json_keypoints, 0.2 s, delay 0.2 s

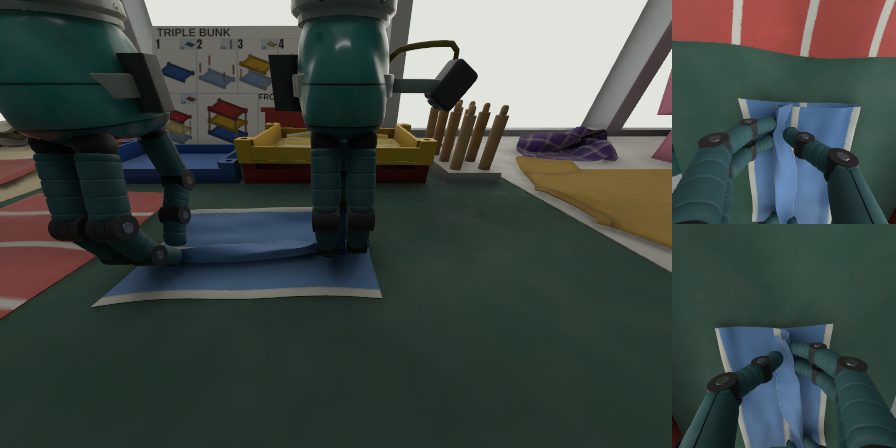R 364 -4 27, 1 0 -100, -100 -1 -1, 9, tips 0 -9 145, 12 15 145, -12 19 146. L 352 152 27, 0 0 -100, 100 0 0, 8, tips 0 8 145, 12 -17 146, -12 -19 146. Base. Head 0 32. Camera 187 0 144, 85 0 -53, 0 -100 0
{"right": {"points": [363.0, -4.2, 147.2, 378.6, -3.9, 27.3, 349.4, -4.3, 27.1], "thumb": [0.0, -9.4, 144.7], "index": [11.5, 15.1, 145.4], "middle": [-11.5, 18.6, 145.6]}, "left": {"points": [352.0, 152.2, 147.0, 366.2, 152.2, 27.0, 337.9, 152.1, 27.0], "thumb": [0.0, 7.5, 144.6], "index": [11.5, -17.0, 145.7], "middle": [-11.5, -18.8, 145.9]}, "base": [0.0, 0.0, 0.000], "head": [0.001, 0.558]}

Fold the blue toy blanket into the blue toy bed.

{"right": {"points": [362.9, -4.1, 147.2, 391.1, -3.6, 27.5, 336.9, -4.3, 27.0], "thumb": [0.0, -25.7, 145.3], "index": [11.5, 24.7, 146.4], "middle": [-11.5, 24.8, 146.6]}, "left": {"points": [351.5, 152.1, 147.1, 378.2, 152.2, 27.1, 324.9, 152.0, 27.0], "thumb": [0.0, 25.8, 145.9], "index": [11.5, -24.8, 146.8], "middle": [-11.5, -24.5, 146.4]}, "base": [0.0, -0.1, 0.000]}
